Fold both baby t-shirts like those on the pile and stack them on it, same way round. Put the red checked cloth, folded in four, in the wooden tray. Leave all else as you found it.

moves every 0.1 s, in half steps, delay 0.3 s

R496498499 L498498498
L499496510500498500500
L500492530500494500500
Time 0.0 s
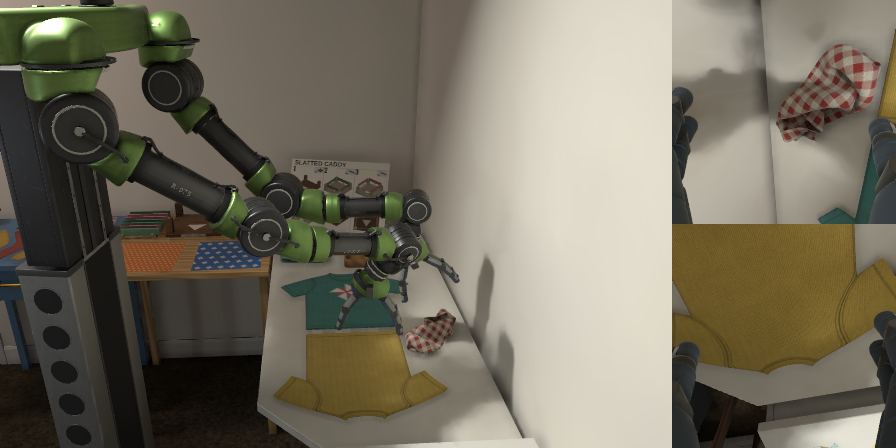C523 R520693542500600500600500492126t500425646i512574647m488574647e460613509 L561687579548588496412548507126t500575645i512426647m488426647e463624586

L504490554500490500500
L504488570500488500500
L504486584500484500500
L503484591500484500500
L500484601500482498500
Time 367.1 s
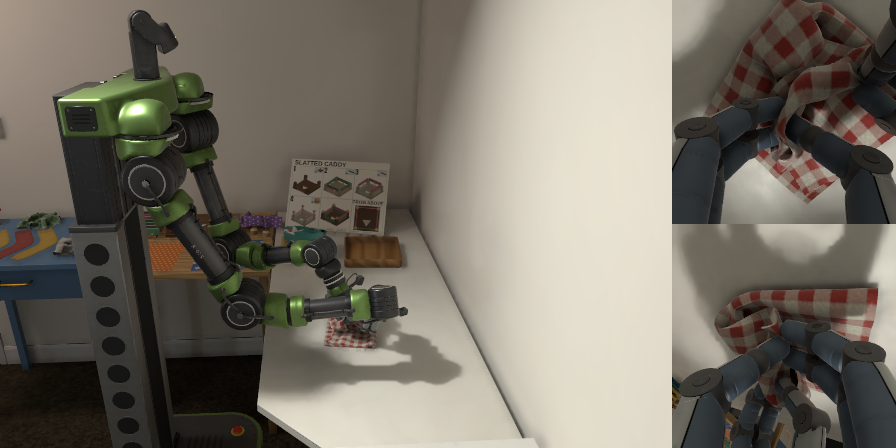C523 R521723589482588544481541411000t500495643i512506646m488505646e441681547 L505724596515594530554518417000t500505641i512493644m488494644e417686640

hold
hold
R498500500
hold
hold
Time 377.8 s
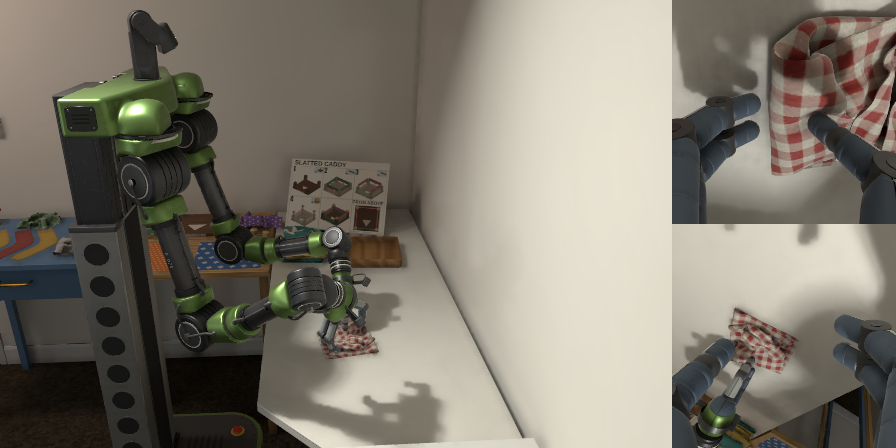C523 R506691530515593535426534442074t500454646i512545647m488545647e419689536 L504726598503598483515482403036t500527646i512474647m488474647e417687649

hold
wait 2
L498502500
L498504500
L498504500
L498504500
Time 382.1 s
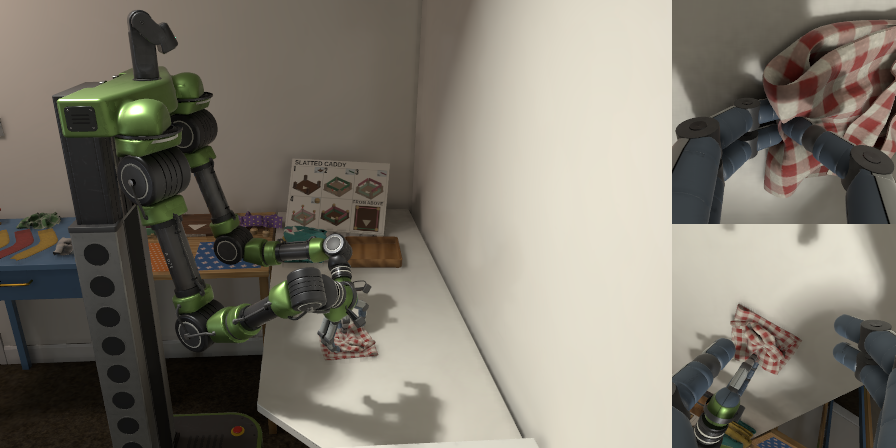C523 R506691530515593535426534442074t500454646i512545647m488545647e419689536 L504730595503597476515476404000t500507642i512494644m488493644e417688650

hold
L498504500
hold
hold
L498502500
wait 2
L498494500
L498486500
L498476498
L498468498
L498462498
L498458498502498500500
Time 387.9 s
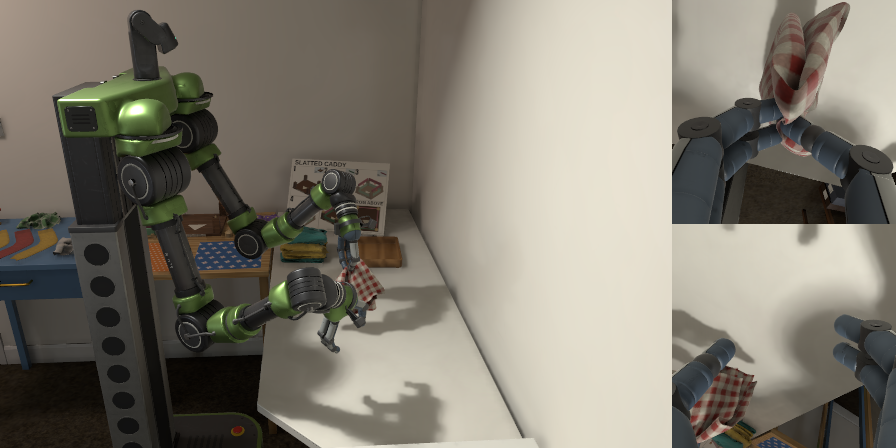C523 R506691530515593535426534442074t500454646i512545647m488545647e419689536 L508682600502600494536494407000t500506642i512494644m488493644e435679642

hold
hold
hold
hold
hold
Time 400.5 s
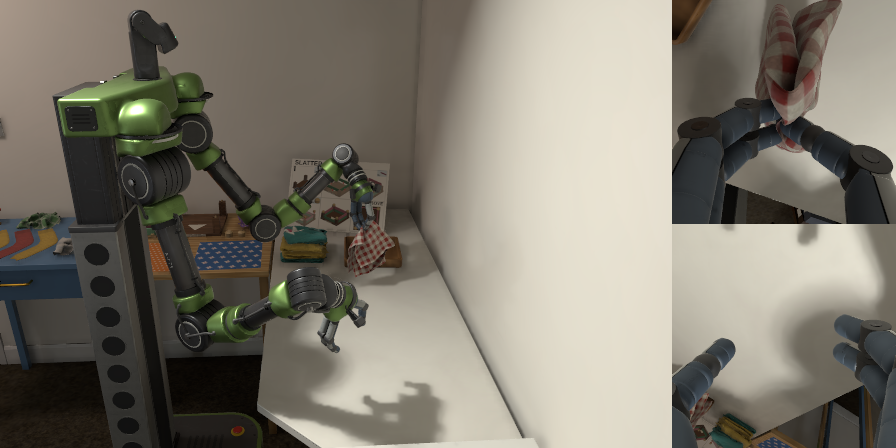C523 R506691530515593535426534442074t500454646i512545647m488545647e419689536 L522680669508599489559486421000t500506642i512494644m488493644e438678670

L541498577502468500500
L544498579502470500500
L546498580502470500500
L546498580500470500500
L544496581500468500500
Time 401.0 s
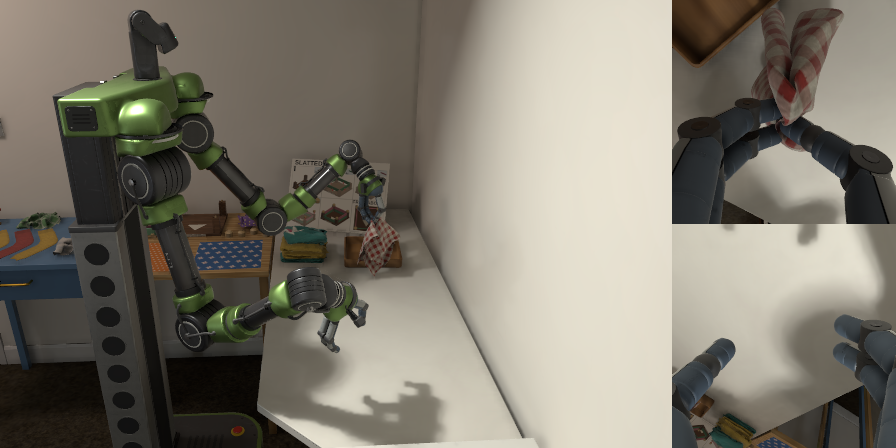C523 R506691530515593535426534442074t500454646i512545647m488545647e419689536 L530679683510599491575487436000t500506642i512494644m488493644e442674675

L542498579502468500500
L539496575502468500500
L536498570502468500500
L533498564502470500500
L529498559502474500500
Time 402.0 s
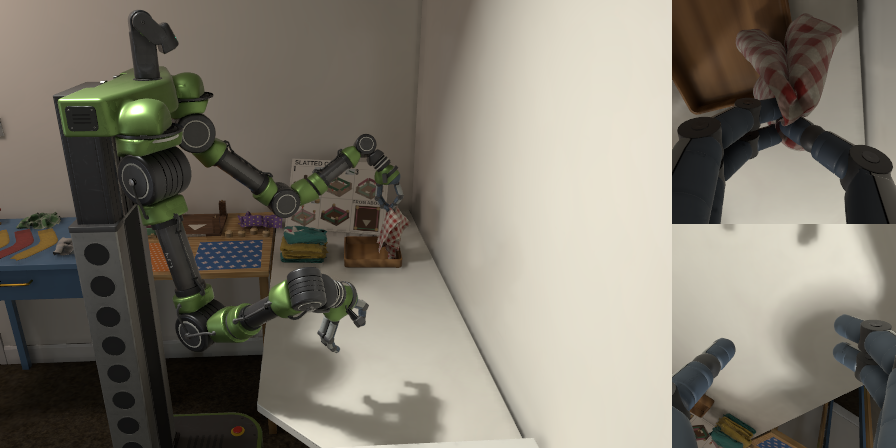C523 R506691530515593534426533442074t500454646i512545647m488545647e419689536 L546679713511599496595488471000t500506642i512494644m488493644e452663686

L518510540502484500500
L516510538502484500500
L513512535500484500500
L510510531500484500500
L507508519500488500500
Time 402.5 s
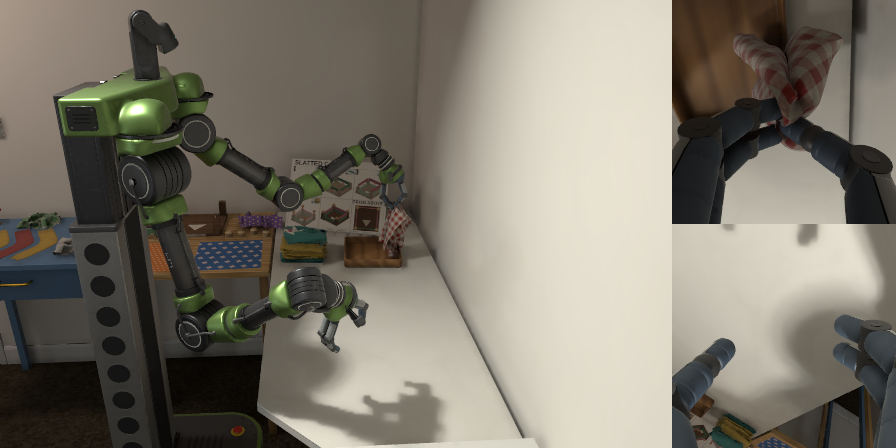C523 R506691530515593534426533442074t500454646i512545647m488545647e419689536 L551681722511599498598489481000t500506642i512494644m488493644e455659689

hold
hold
L498498500
hold
hold
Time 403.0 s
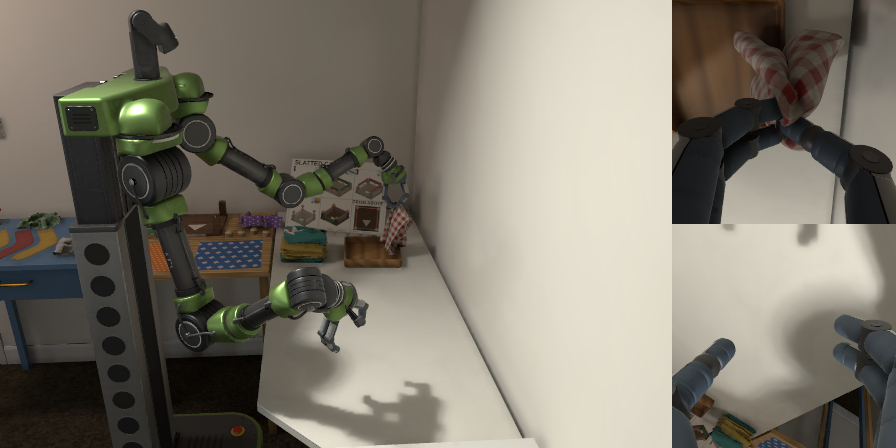C523 R506691530515593534426533442074t500454646i512545647m488545647e419689536 L553684726511599499599489490000t500506642i512494644m488493644e456656691

hold
hold
hold
hold
hold
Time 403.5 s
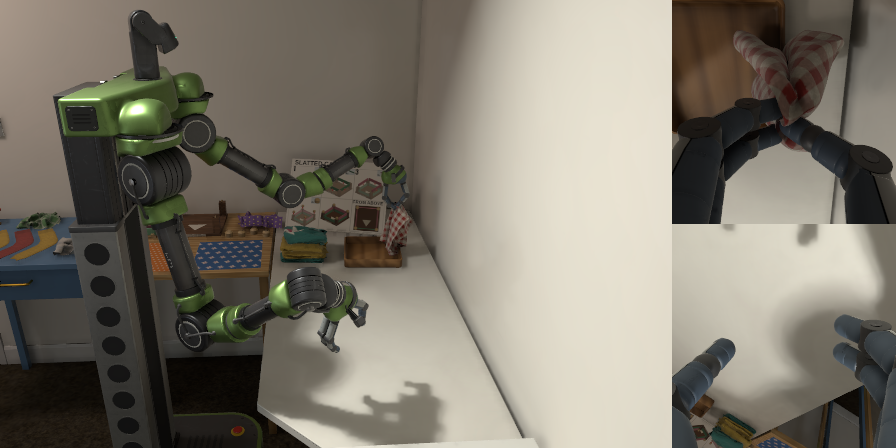C523 R506691530515593534426533442074t500454646i512545647m488545647e419689536 L553684727511599499599489490000t500506642i512494644m488493644e456656691

hold
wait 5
R498498502t500499500i500502500m500502500
R502496516502502498500t500498500
R506492531504502497500t500496500i500504500m500504500
R511490549508504497500
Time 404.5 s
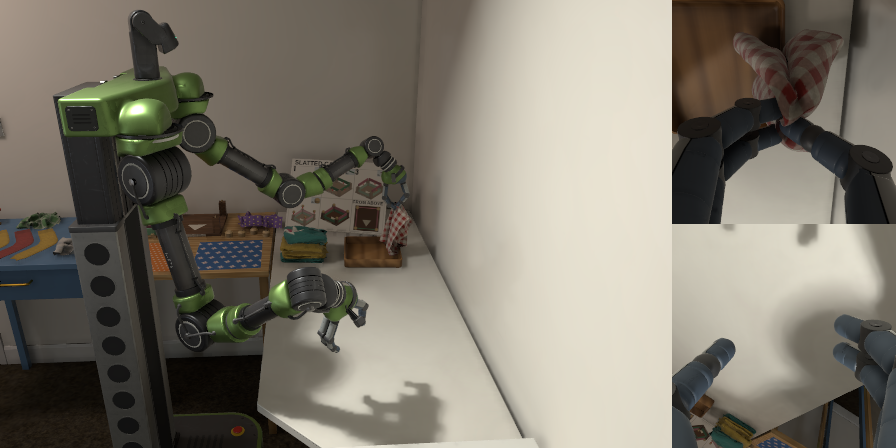C523 R506691530515593534426533442075t500453646i512545647m488545647e419689536 L553684726511599499599489490000t500506642i512494644m488493644e456656691

R513486561507504495500t500496500i500505500m500504500
R516486570509506495500t500496500i500505500m500505500
R517484578509506495500t500495500i500505500m500505500
R518484586511506494500t500494500i500505500m500506500
R519482590511506494500i500505500
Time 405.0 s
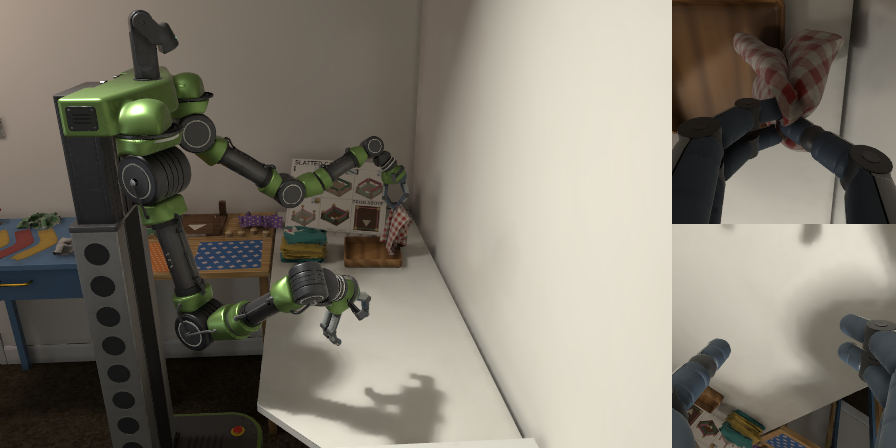C523 R508689538517591537425537445083t500449646i512550647m488550647e418689538 L553684726511599499599489490000t500506642i512494644m488493644e456656691

R521480594513506492500t500494500i500506500m500506500
R522480596513508492500t500495500i500505500m500505500
R522480598513508492500t500493500i500507500m500507500
R522480598513508492500
R522482596513506492500t500493499i500507499m500507499
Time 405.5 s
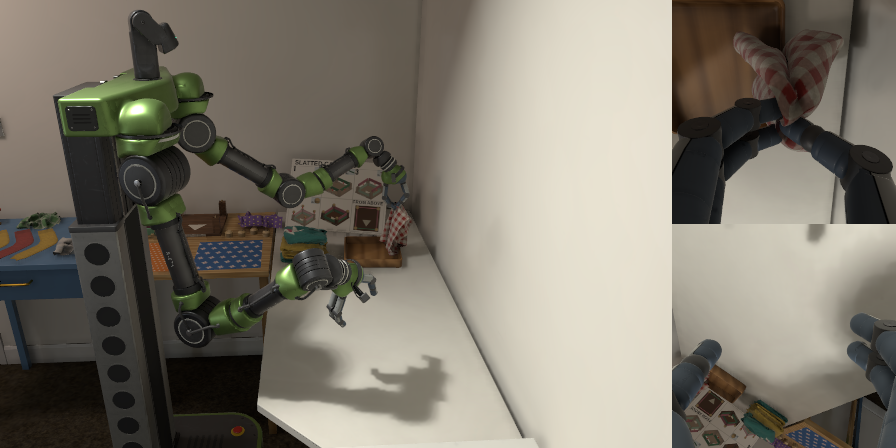C523 R512686556522588543425543451099t500441646i512558647m488557647e415690542 L553684727511599499599489490000t500506642i512494644m488493644e456656691

R522482596511506492500
R521482592511506494500t500494500i500506500m500506500
R520482586511506494500t500496500i500504500m500504500
R517482580511506494500t500495500i500505500m500505500
R517484574509506495500t500496500m500504500
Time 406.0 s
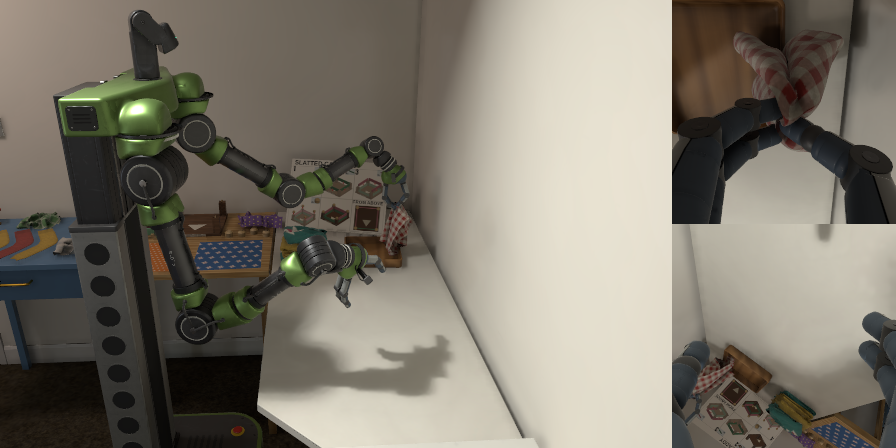C523 R517682576529583548424551458116t500433645i512566647m488566646e414690546 L553684727511599499599489490000t500506642i512494644m488493644e456656691

R513486565509506495500t500496500i500504500m500504500
R512488555507504495500
R507492535
R503496518
hold
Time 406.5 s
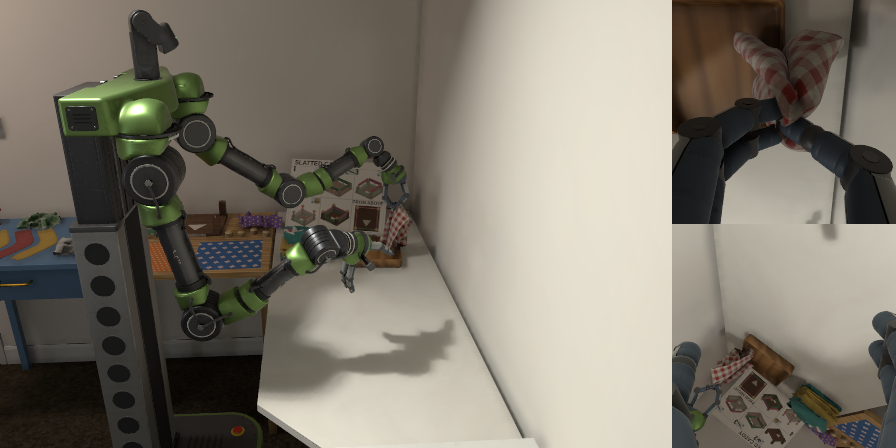C523 R521679592533578553425556465126t500426645i512573646m488573646e416690549 L553684727511599499599489490000t500506642i512494644m488493644e456656691

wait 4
R497498496
R497498494
hold
hold
hold
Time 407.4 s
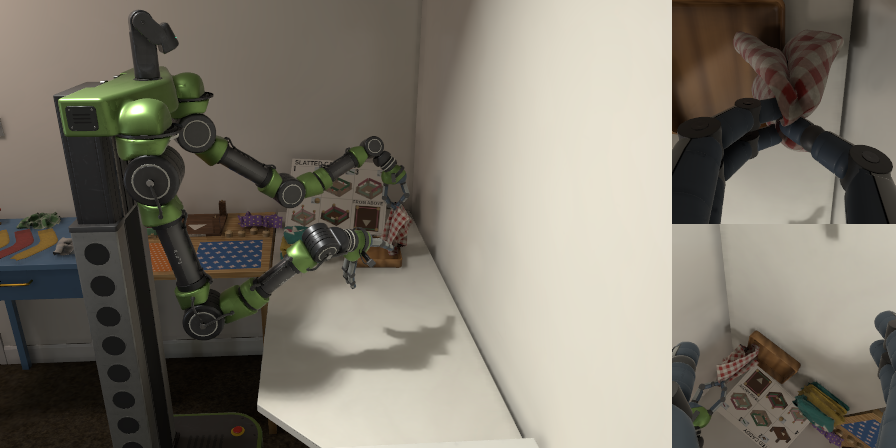C523 R522678596535577553425557466126t500425645i512574647m488574646e416690550 L553684727511599499599489490000t500506642i512494644m488493644e456656691

hold
L516498496499500494500
L533498493498502486500
L547498491499504480500
R500500498 L549500491499504478500
L547500491499504478500
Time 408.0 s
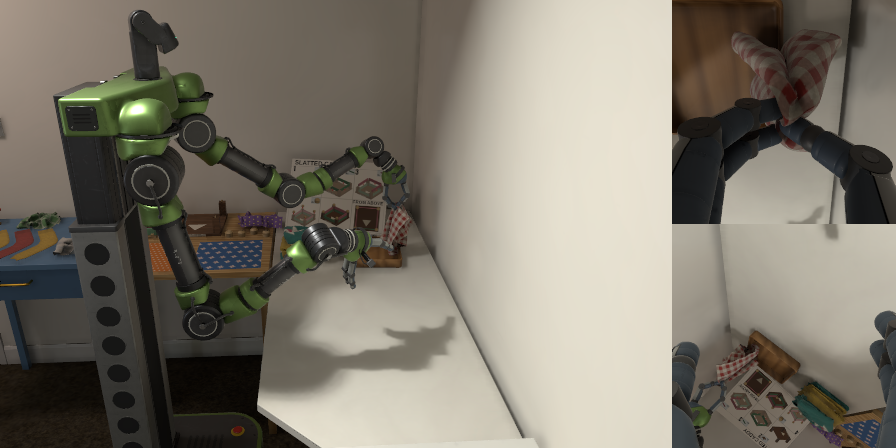C523 R522678595535577553425557466126t500425645i512574647m488574646e416690550 L554684726512599498599488490000t500506642i512494644m488493644e456656691

L543502492497504478500
L541508492497504478500
L540516494497504480500
L534526495497502482500
L526530496498502484500
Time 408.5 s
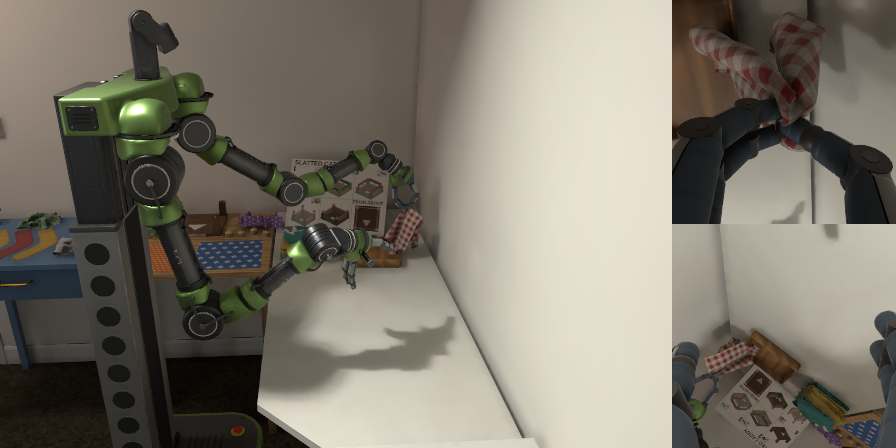C523 R522678595535577553425557466126t500425645i512574647m488574646e416690550 L564684725526596496596474487000t500506642i512494644m488493644e457655691

L512534496
L500534498
L488532500
L482528499
L476522499
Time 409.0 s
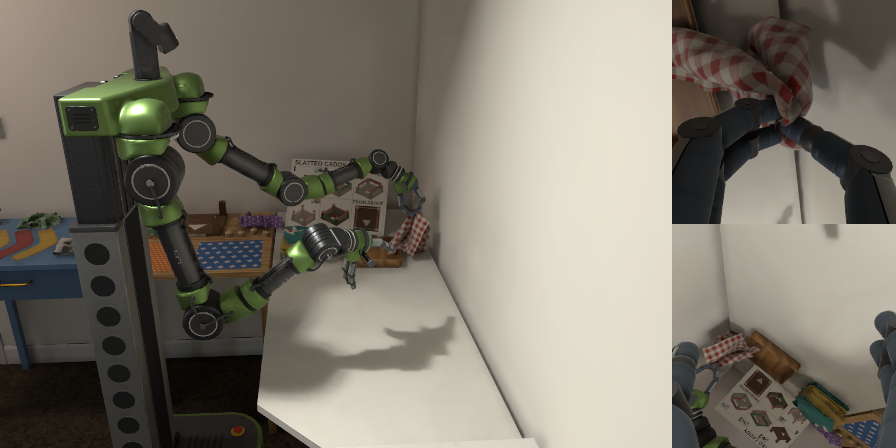C523 R522678595535577553425557466126t500425645i512574647m488574646e416690550 L571690724536593494592464486000t500505642i512494644m488493644e457655691

L471518498500500502500
L465514499
L462510499503500504500
L458508500501500504500
L456508500501500506500
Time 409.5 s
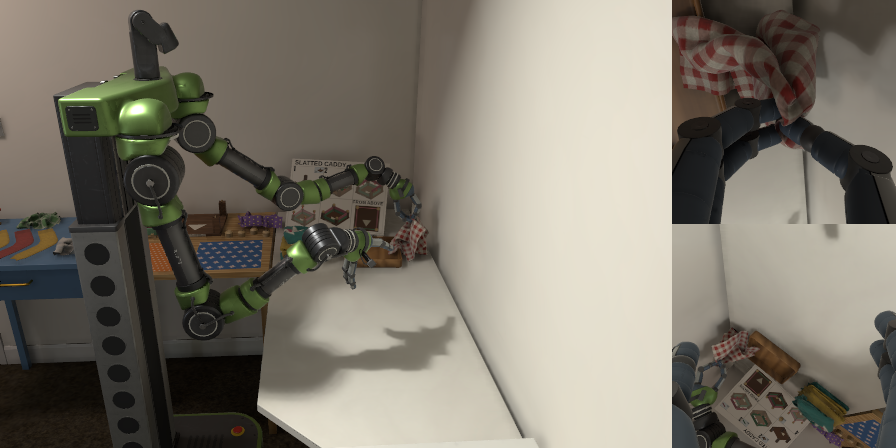C523 R522678595535577553425557466126t500425645i512574647m488574646e416690550 L567696725536593494592463486000t500505642i512494644m488493644e454659690

L454508501501500506500
L453510499501500506500
L453512499501500506500
L455514498501500506500
L458516500501500506500
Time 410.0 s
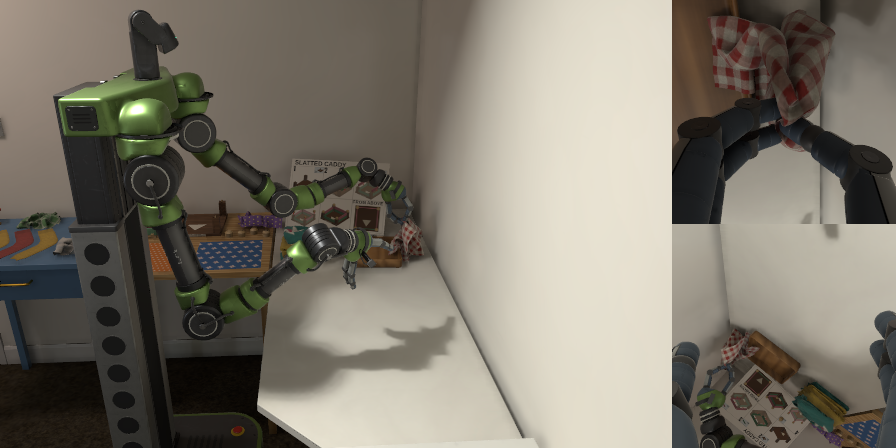C523 R522678595535577553425557466126t500425645i512574647m488574646e416690550 L558698725533594495593467486000t500505642i512494644m488493644e449664689

L458518500501500506500
L456520500501500506500
L455520498501500506500
L455522498501500506500
L457522498501500506500
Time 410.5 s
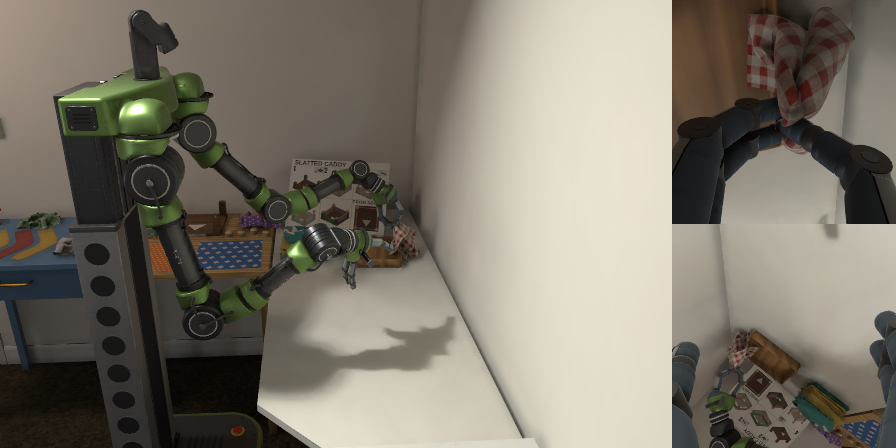C523 R522678595535577553425557466126t500425645i512574647m488574646e416690550 L550701725529595496594470485000t500505642i512494644m488493644e444669688

L469516498
L482508499
hold
hold
hold
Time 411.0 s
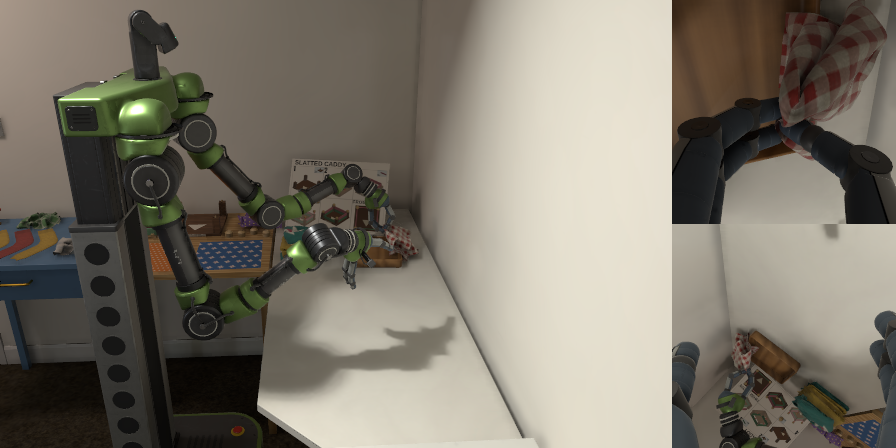C523 R522678595535577553425557466126t500425645i512574647m488574646e416690550 L542706725526597496595474485000t500505642i512494644m488493644e438674686

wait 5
L488506498
L475514497500500502500
L467520499
L464522499503500504500
L464522499
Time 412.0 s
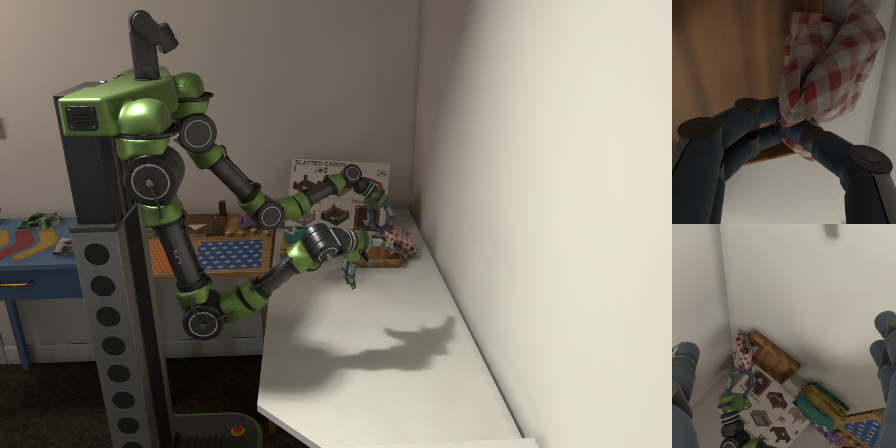C523 R522678595535577553425557466126t500425645i512574647m488574646e416690550 L541706725526597496595474485000t500506642i512494644m488493644e438674686

L465520499501500504500
L467520499501500504500
L469518498
L469518498501502504500
L469518498
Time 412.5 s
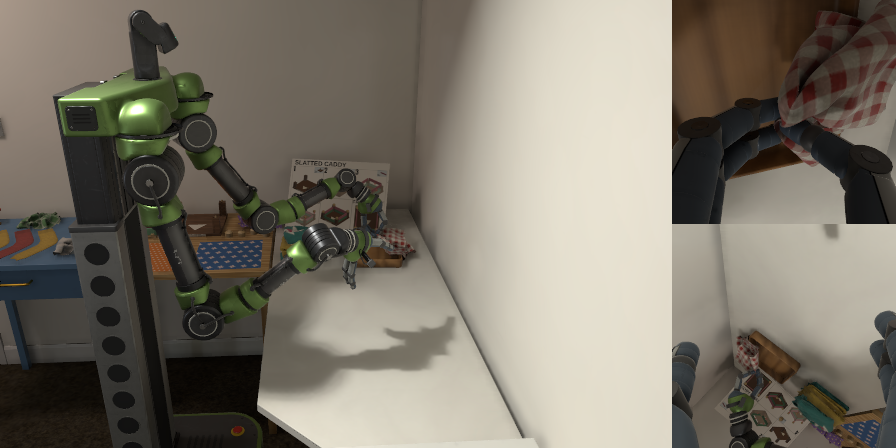C523 R522678595535577553425557466126t500425645i512574647m488574646e416690550 L535711725524597497596476485000t500506642i512494644m488493644e433677684

L472516500501500504500
L472516500
L472516500
L474516500500500502500
L476514499501500504500
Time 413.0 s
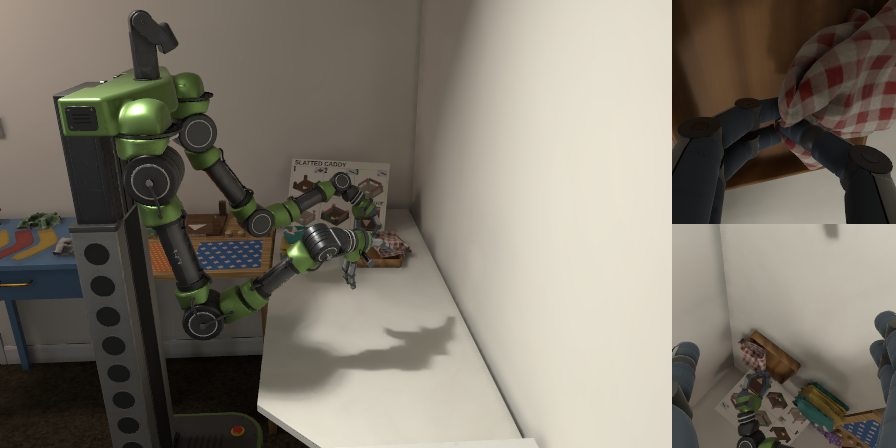C523 R522678595535577553425557466126t500425645i512574647m488574646e416690550 L529715725521598497596478484000t500506642i512494644m488493644e429680683

L475514497
L477512497
L478510499500500502500
L480508499
L480508499500500502500
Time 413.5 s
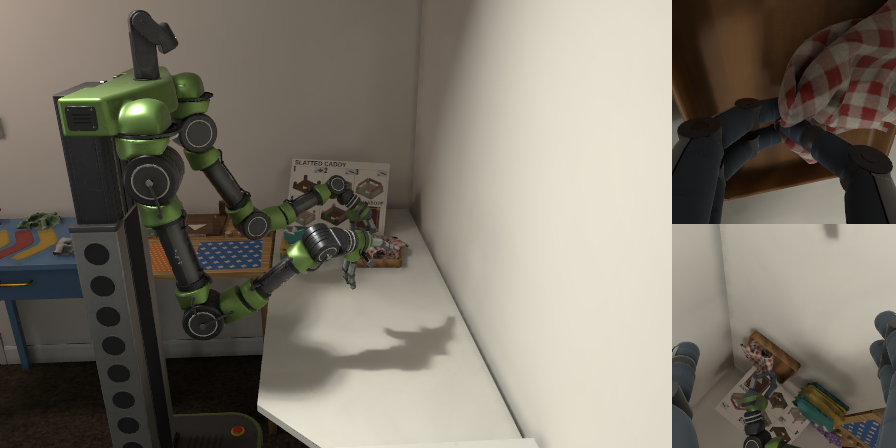C523 R522678595535577553425557466126t500425645i512574647m488574646e416690550 L524719725519598497597481485000t500506642i512494644m488493644e426682681

L480508499500500502500
L482506499
L486504500500500502500
hold
hold
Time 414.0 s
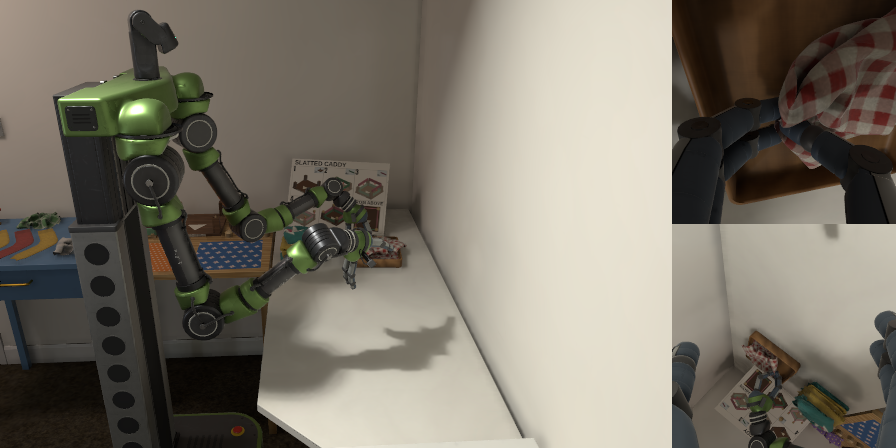C523 R522678595535577553425557466126t500425645i512574647m488574646e416690550 L520721725518598497597482485000t500506642i512494644m488493644e423683680

hold
hold
R497498492 L504484497
R496498486498500500500 L508470497502500498500
R495498479496500501500 L512456498501500496500
R494498473494500501500 L514450498
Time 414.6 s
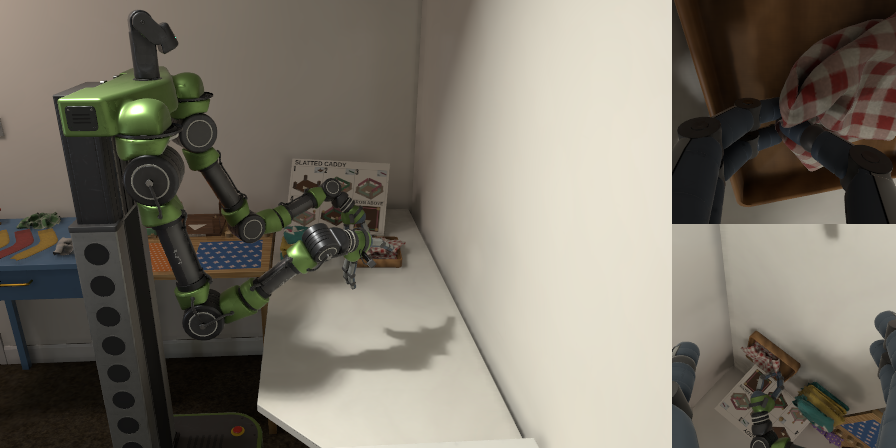C523 R522678595535577553425557466126t500425645i512574647m488574646e416690550 L518722725517599497597483485000t500506642i512494644m488493644e422683680

R494498469 L518446497499500494500
R493498463494498503500 L520442497
R494498454492498503500 L523438495499500494500
R493498449491496505500 L527430494499500494500
R489500439491496505500 L533424491499502494500
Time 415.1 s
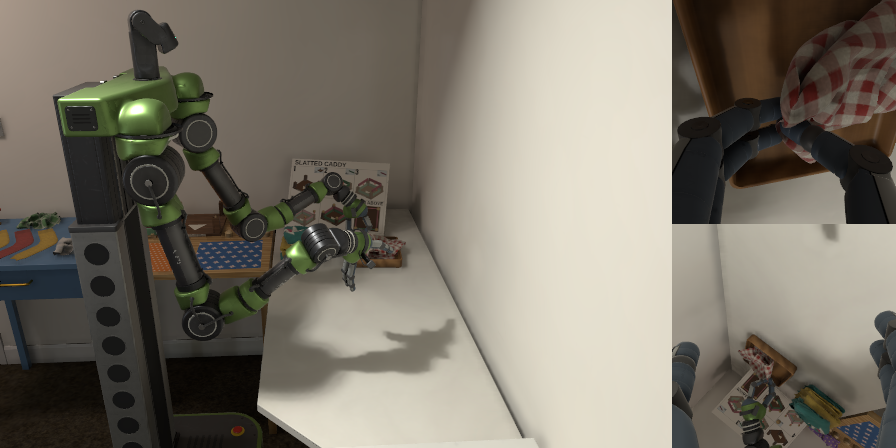C523 R522678591534579552425556465126t500425645i512574647m488574646e416690549 L521714725519598498597481484000t500506642i512494644m488493644e424682681

R488502429491496505500 L537420489499502494500
R485502423491496505500 L541416488499502494500
R484502419491496505500 L540418486499502494500
R485504423491496505500 L538426486499502494500
R486504429491498505500 L536436483499502494500
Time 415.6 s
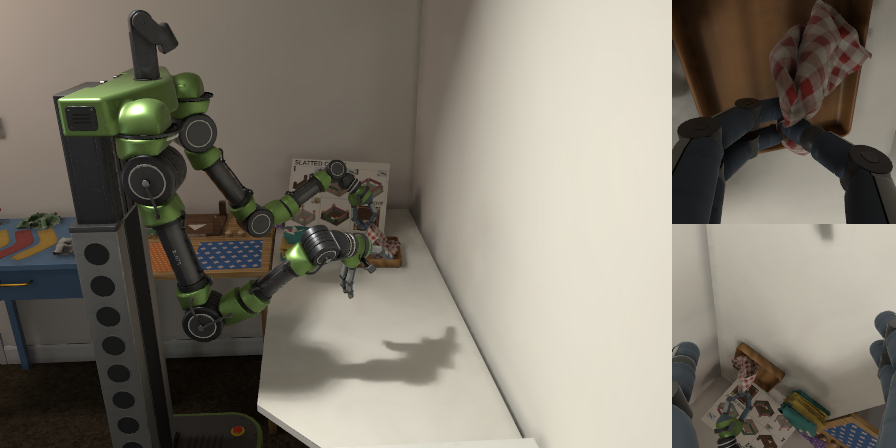C523 R520679581531582548424551460126t500425645i512574647m488574646e418689547 L527701724523597497596477484000t500506642i512494644m488493644e430679683

R485504439491498505500 L531450477499504494500
R486504445490498503500 L528458470499506494500
R487504449492498503500 L526466458497508494500
R487504451494498503500 L524468444497508496500
R486506456494498503500 L522472430499508496500
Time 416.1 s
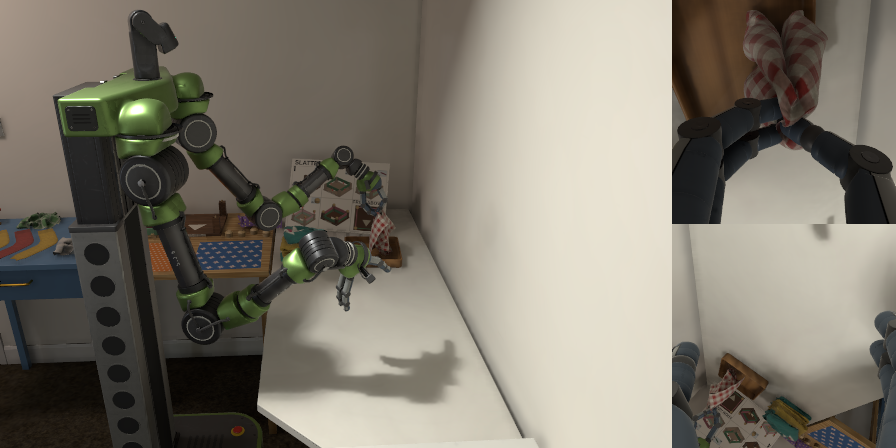C523 R518680566527586543423546455126t500425645i512574647m488574646e419689544 L535687721526596496595473483000t500505642i512494644m488493644e437674686

R486506458494498503500 L519476421499508496500
R486506462494498503500 L516480413499508496500
R487504465494498503500 L513482409499508496500
R490504469493498505500 L509486410499508496500
R492504473 L508490412499510496500
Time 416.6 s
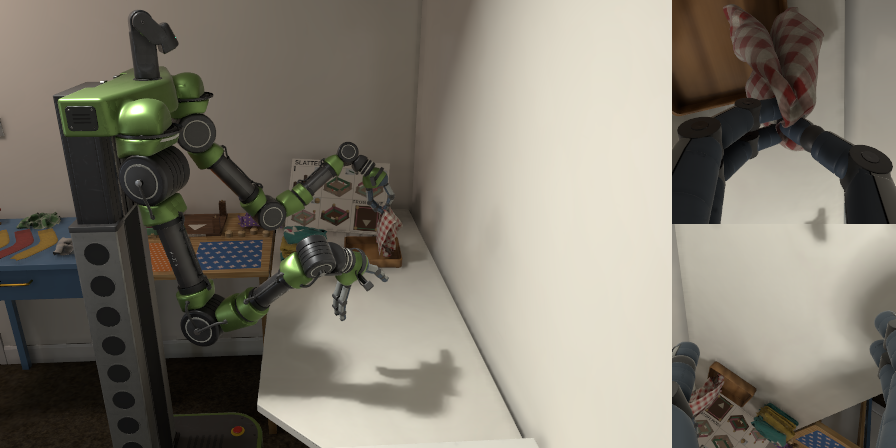C523 R515681557524589539423542452126t500425645i512574647m488574646e419689542 L541681710529596494593470478000t500505642i512494644m488493644e440673683

R493504477494498503500 L506494414497510496500
R493504481 L504498417497508496500
R494502483 L504500417498508498500
R494502485 L502502415500508498500
R496502486 L502504413500508498500
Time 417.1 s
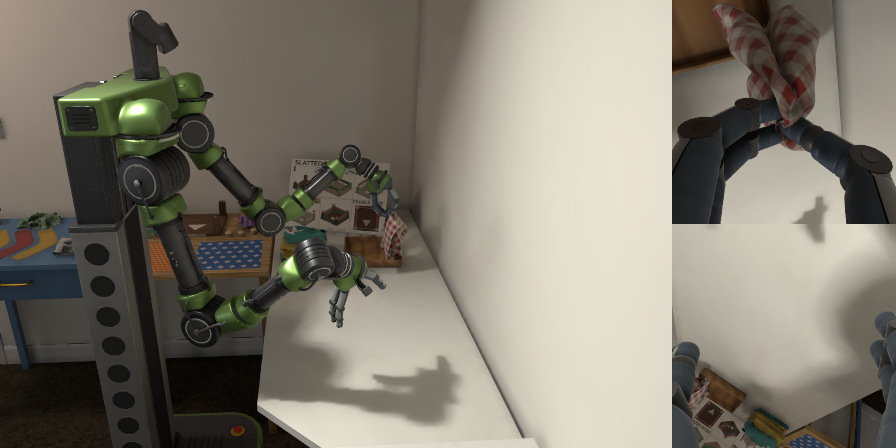C523 R513682550522591536423538450126t500425645i512574647m488574646e420689540 L543678692531595491591468472000t500505642i512494644m488493644e440675676

R496502486498498502500 L502506413500508498500
R496502488 L502506413498506498500
R496502488 L500508413498506498500
R497502490 L498510415498508498500
R497500492498500500500 L496510418500508498500
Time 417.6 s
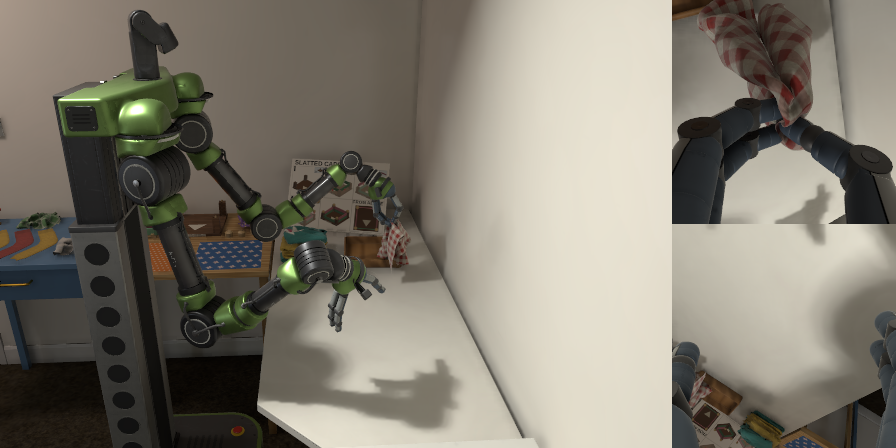C523 R513683547521591535423537449126t500425645i512574647m488574646e420689540 L544679675532594489588467468000t500505642i512494644m488493644e439677669

L495510424499508496500
R497498496 L494508426
L492510432498506498500
L493510434498504498500
L491514439
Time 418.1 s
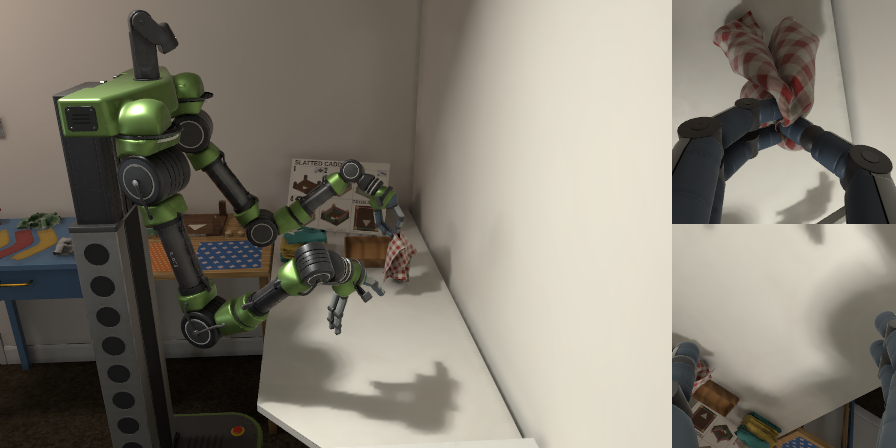C523 R512683545520592534423536448126t500425645i512574647m488574646e421688539 L545681658532594487586465463000t500505642i512494644m488493644e437679663

L492514441500504498500
L490516445
L488516445
L486518447498502498500
L487520451
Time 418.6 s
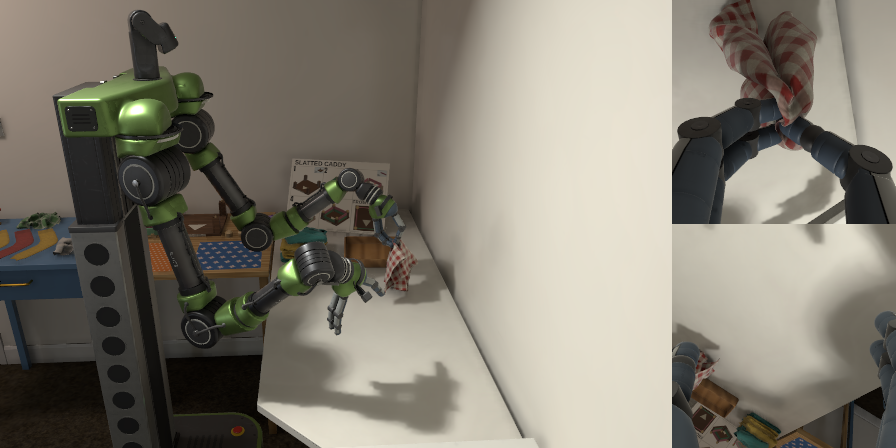C523 R512683545520592534423536448126t500425645i512574647m488574646e421688539 L544684645533593485585464461000t500505642i512494644m488493644e435681658

L485520454498504498500
L486520458
L488514469
hold
hold
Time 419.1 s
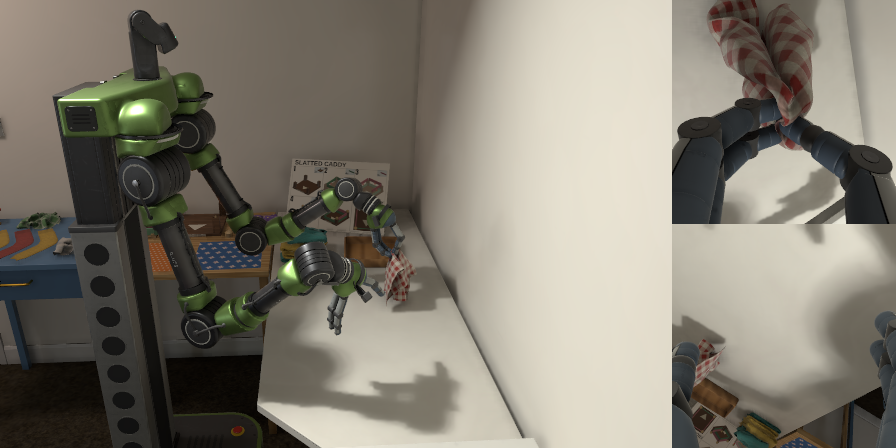C523 R512683545520592534423536448126t500425645i512574647m488574646e421688539 L542688634534593484584463460000t500505642i512494644m488493644e431682655

hold
hold
hold
hold
R496498503 L498500502
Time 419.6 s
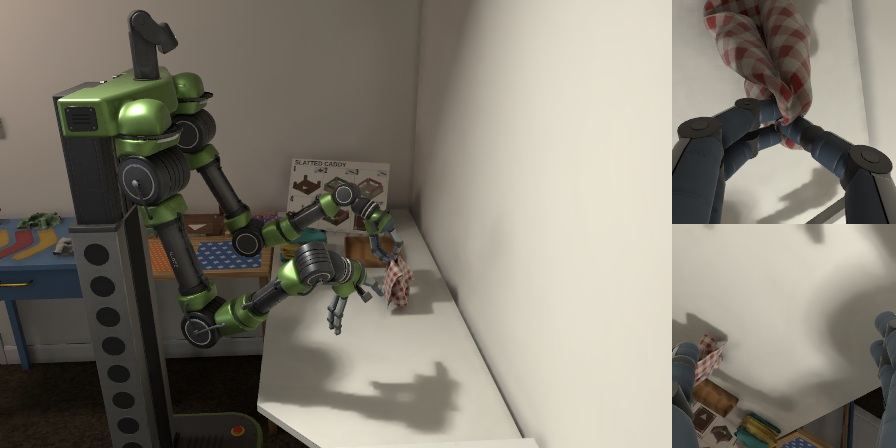C523 R512683545520592534423536448126t500425645i512574647m488574646e421688539 L540690630533593484583463459000t500505642i512494644m488493644e430683654

R497498505
L499500504
hold
hold
hold
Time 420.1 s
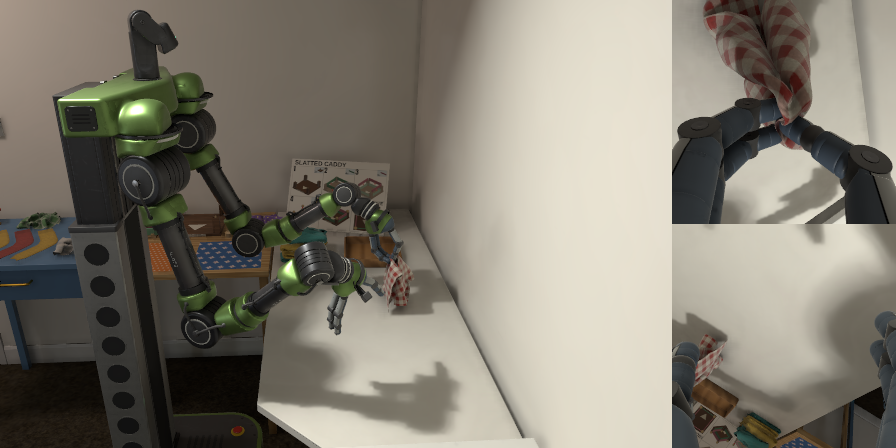C523 R512683545520592534423536448126t500425645i512574647m488574646e421688539 L540690630533593484583463459000t500505642i512494644m488493644e430683654

hold
R499506504495494497500t500501500i500499500m500499500 L498494500
R497512507493486493500t500505502i500496502m500496502 L496488501
R497518510490480489500t500503500i500497500m500497500 L496482501502502500500
R496520513490478487500t500506502i500496501m500495501 L496478501
R496522515488476486500t500501499i500499499m500499499 L496474499500504500500
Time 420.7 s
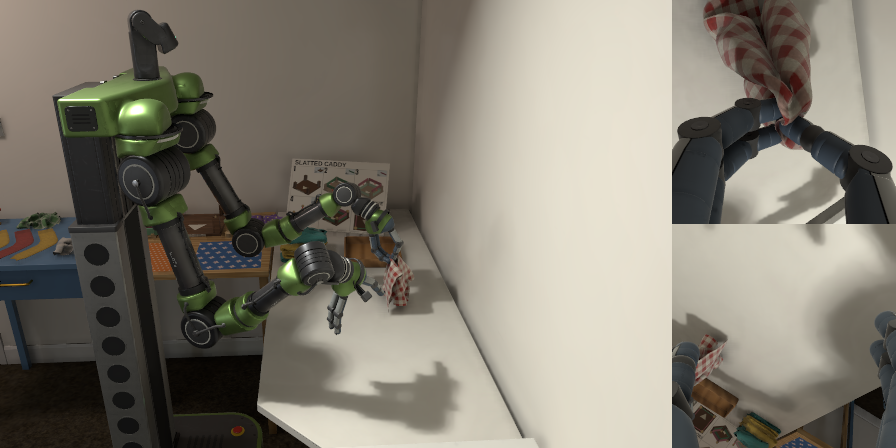C523 R512683545520592534423536447126t500425645i512574647m488574646e421688539 L540690631533593484583463459000t500505642i512494644m488493644e430683654

R496524517488474484500t500504501i500497501m500497501 L494472499500504500500
R498524516487470482500t500514503i500489503m500490503 L492470499500504500500
R499526518487470480500t500503499i500497499m500496499 L492470501500504500500
R499526522489468477500m500499498 L492468501500504500500
R497526525488468475500t500497497i500502498m500502498 L492466501500506500500
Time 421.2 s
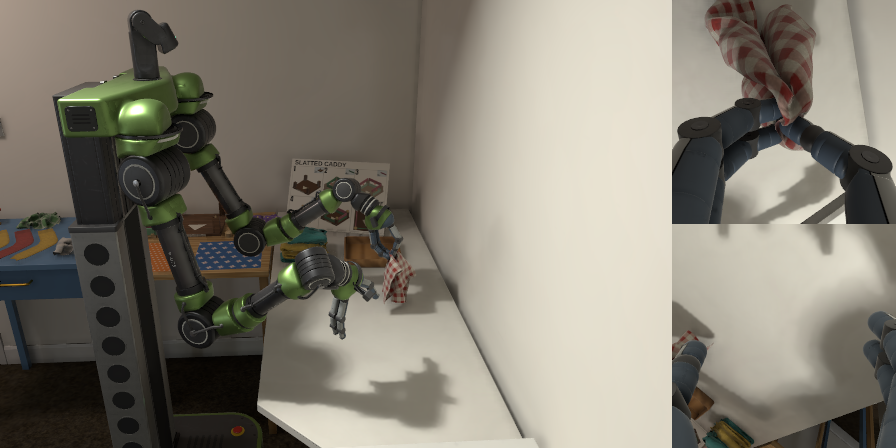C523 R512688548523593530436538433121t500431646i512569647m488569647e418689541 L540686630533593484583463458000t500505642i512494644m488493644e431682654

R498524529488466473500t500501499i500498499m500498499 L490464499500506500500
R498524529488466473500t500504500i500496500m500496500 L488464500500506500500
R499524533490464471500t500504500m500496500 L488464500500506500500
R499522535490464469500t500504500i500496500m500496500 L486462500
R499522536491464467500t500504500i500496500m500496500 L486464500500506500500
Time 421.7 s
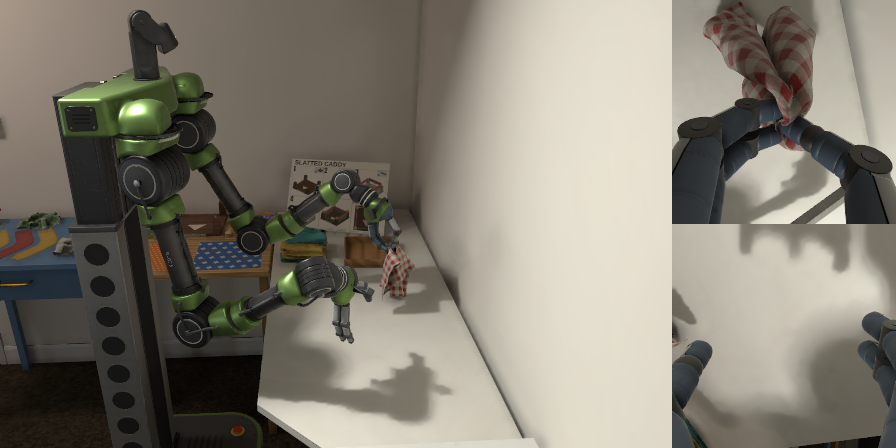C523 R512693552531591528458540418112t500436646i512565647m488564647e414690542 L539680630533593483581463455000t500505642i512494644m488493644e434681654

R497520539491464467500t500504500i500496500m500495500 L486462498500508500500
R495518539493466465500t500504500i500496500m500495500 L486462498500510500500
R494516541495466464500t500504500i500496500m500495500 L484464498500512502500
R494514543497466462500t500504500i500496500m500495500 L482466499500512502500
R494512545497466462500t500504500i500492500m500495500 L482466499500512502500
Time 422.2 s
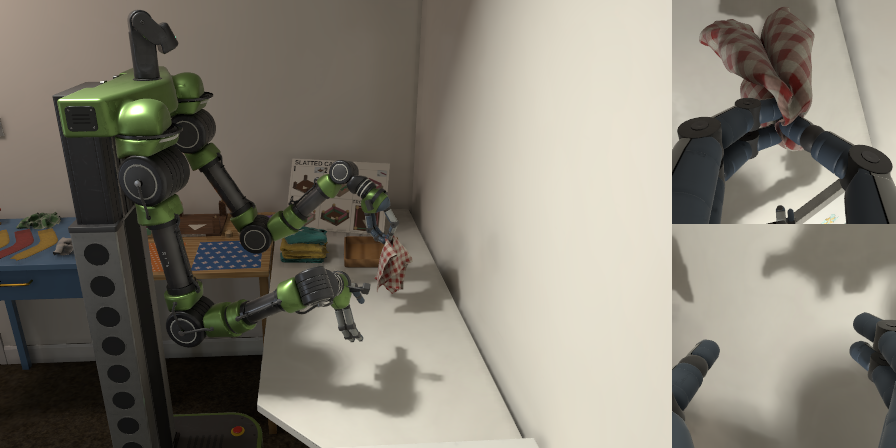C523 R513698559543585531489539409099t500442646i512558647m488558647e409691544 L536673630532593481579463451000t500505642i512494644m488493644e436680654

R491510548499468462500t500504500i500496500m500495500 L482466499500510502500
R488506546501468462500t500508500i500493500m500495500 L480468499500510502500
R486502546503470461500t500504500m500495500 L480470499502510502500
R484500547502472459500t500504500i500492500m500495500 L480472499502510502500
R482498545502474459500t500504500i500495500m500495500 L479472497502508502500
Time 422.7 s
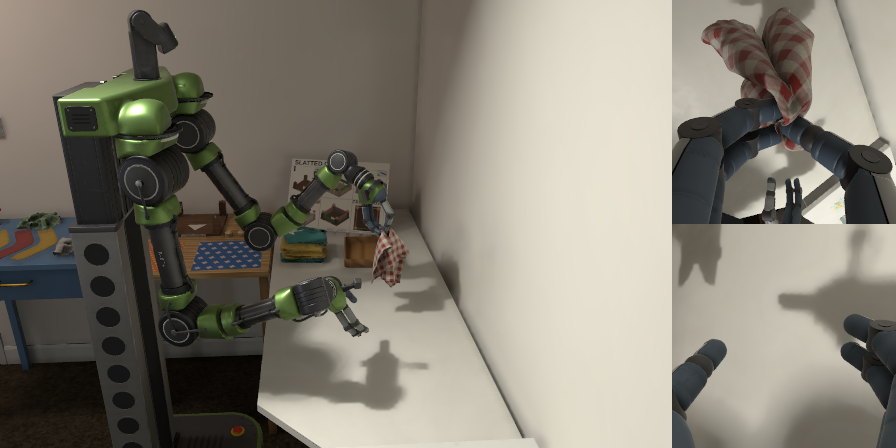C523 R512701568555573540520535408086t500447646i512551647m488550647e404691546 L533666630529593479576464445000t500505642i512494644m488493644e440678654

R482498543505474461500i500495500m500495500 L482474499500508502500
R480496543505476461500t500504500i500495500m500495500 L482478499500508502500
R480494541507478461500t500505500i500495500m500495500 L484480498
R475492540507480463500i500495500m500495500 L484482498500506500500
R475490536507480463500t500505500i500495500m500495500 L486484498
